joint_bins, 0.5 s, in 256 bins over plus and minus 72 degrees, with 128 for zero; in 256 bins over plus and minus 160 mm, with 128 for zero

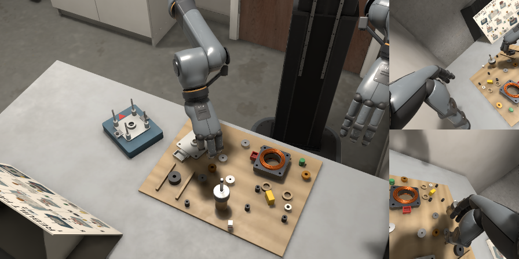R joints 1 53 -21 115 47 -54 4, 517 -270 130, -1 0 -100, 87 49 -1, 33, tips 17 20 124, 26 69 124, 6 71 124, -13 40 67. L joints 25 13 -26 124 14 -102 22, 522 61 316, 0 0 -100, -93 36 0, 96, tips 17 13 122, 29 -106 123, 6 -107 125, -18 -107 121. Torso joints 776. Base. Camera 1204 -129 1038, -62 -16 -77, -22 98 -3

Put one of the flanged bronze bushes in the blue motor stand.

128 121 121 115 123 138 123 81 127 126 129 128 132 129 128 131 129 128 128 129 128 128 128 128 128 128 128 255 128 128 128 128 128 128 128 128 128 128 128 128 128 128 128 128
